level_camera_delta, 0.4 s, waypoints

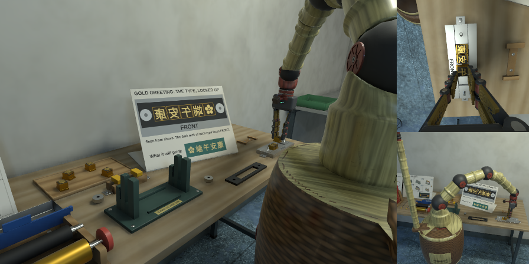R 385 359 1158, -1 100 -1, -75 0 66, 23. Base. Camera 1229, 2 30 95, 100 -6 0

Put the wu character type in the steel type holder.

R502502501501500500490 B500500500
